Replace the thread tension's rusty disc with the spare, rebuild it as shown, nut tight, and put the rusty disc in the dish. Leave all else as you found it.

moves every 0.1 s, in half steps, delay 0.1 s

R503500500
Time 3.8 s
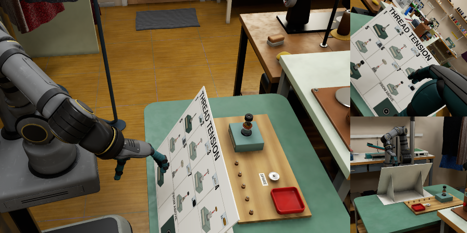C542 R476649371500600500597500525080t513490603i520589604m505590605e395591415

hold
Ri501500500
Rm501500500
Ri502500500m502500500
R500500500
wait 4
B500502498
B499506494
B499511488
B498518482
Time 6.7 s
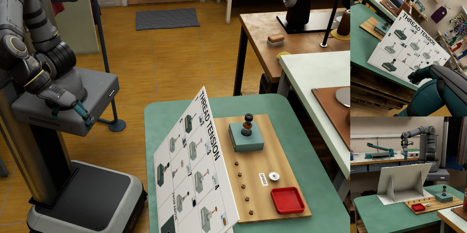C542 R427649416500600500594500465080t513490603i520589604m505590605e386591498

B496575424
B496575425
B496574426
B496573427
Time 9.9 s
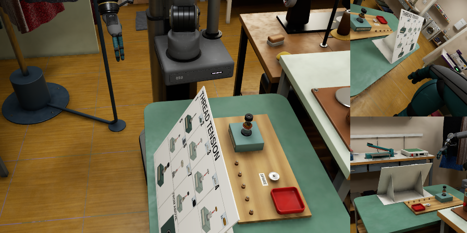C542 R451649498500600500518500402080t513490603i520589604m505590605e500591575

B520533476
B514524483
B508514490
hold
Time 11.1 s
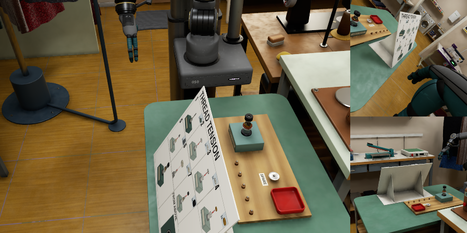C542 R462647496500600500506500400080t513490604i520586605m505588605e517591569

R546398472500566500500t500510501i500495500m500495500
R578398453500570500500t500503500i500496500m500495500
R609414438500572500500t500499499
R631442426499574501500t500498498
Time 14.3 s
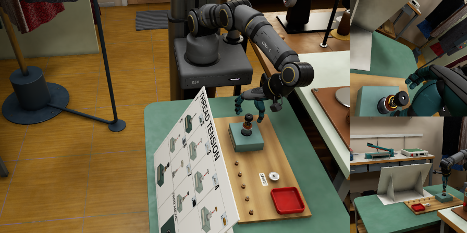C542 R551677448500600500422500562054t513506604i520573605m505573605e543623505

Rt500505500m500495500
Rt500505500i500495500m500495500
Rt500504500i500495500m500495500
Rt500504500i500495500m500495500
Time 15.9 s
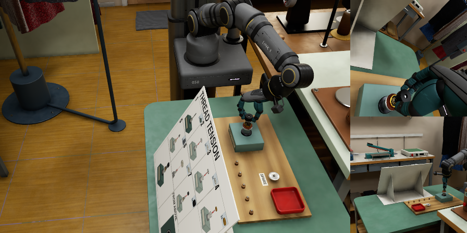C542 R551679448500600500418500557018t513523604i520554606m505554605e543622506

R499498499500396500500t501518494i499490497
R499498499500368500500t501517494i498491497
R499498499500356500500t501516495e461402584
R499498499500350500500t502519494i498490497m499490496
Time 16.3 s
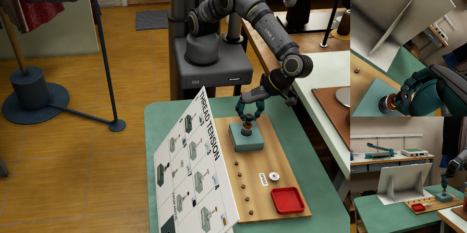C542 R551679448500600500400500507017t513523604i520553605m505553605e542612513

R499498499500348500500t502522492i498489496m499489495
R500498500500348500500t503525490i498489496m500488495
R500498500499348499500m500489495
R500498500499352499500t502525490
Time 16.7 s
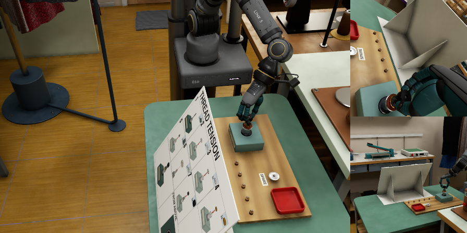C542 R551679448500600501427500432016t513523604i520552605m505552605e534599527

R500498500499358499500
R500498500499370499500
R500498500499384499500e444494513
R500498497499394499500
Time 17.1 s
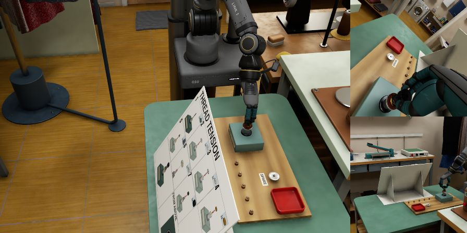C542 R551679448500600502494502400016t514524604i520554605m505553605e526593537

R500500497499396499500
R500498497500392497500
R500496497498382496500
R500494497500370494500
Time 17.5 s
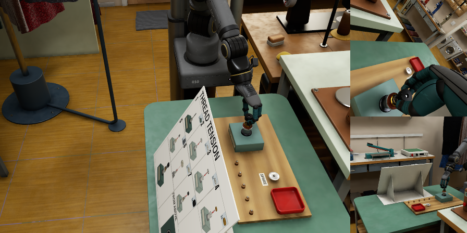C542 R551679448497600501550502413016t514524604i520553605m505553605e514594534

R500494497500372492500
R500494497500408492500
R498496496500448494500
hold
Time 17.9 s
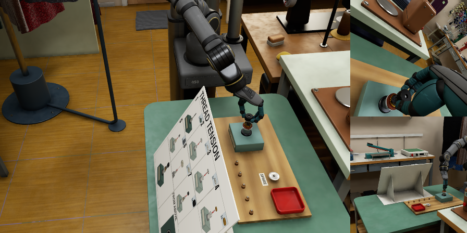C542 R551679448499600499591501457016t514524604i520553605m505552605e494607524

R500496497
hold
Rt500524491i498487495
R499498499503502497500t499516495i499492497m500493497
R499498499504504496500t500504499i500498499m500498499
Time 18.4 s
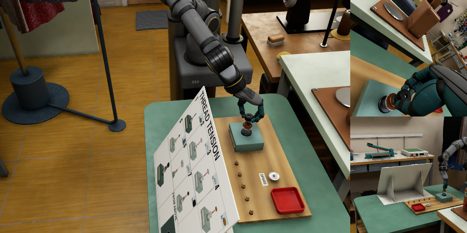C542 R551679448499600499593501463016t514524604i520553605m505552605e492609522

R499498499504508496500t500499500i500501500m500501500
R499498499504516496500t500499500i500502500m500501500
R499498499503534497500t500499500i500502500m500502500
R500498500503572500500t500498500i500502500m500502500
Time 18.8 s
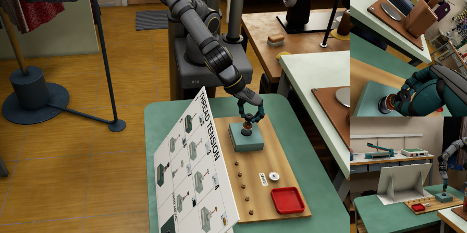C542 R551679448501600501591500460020t514521604i520555605m505554605e492609522

R500500500503604503500t500496500i500505500m500506500
R499502501503618503500t499497500
R497500500500616503500
R496494499499608501500m501502500
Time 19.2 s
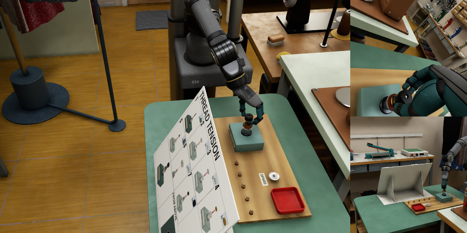C542 R551680448500600503565502424028t514518604i520559605m505559605e504599530

R499490499497604500500t499500500
R499488499497602500500
R500490497496604502500
R498492496497618503500
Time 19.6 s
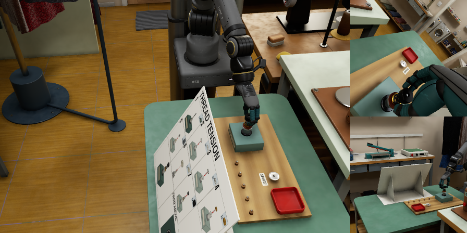C542 R551680448501600504513503401030t513518604i520560605m506561605e522593537

R497494494497634506500
R497496494497648506500
R498496496499654507500
R499498499502656507500
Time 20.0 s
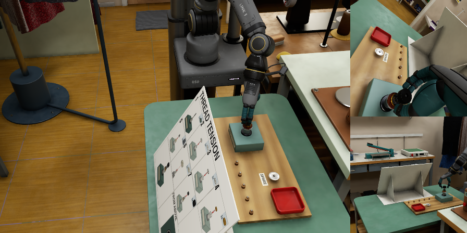C542 R551679448503600503449504414030t513518604i520560605m506561605e530595533

R499500501502656507500e556576404
R500502503503656506500
R500502503504654504500
R500502503504654504500
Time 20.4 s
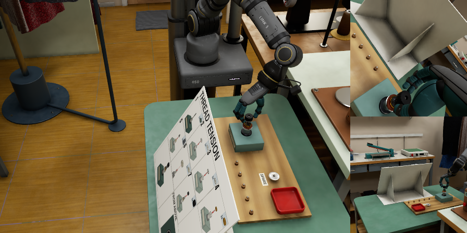C542 R551678447503600500402503481030t513518604i520560605m506561605e539605520

R500500503506642503500
R500500503506602503500
hold
hold
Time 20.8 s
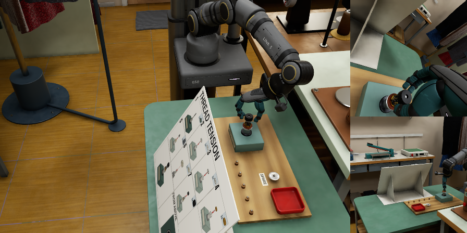C542 R551679447502600500416501555030t513518604i520560605m506561605e543621507

R499500501501508501500
hold
R499500501
hold
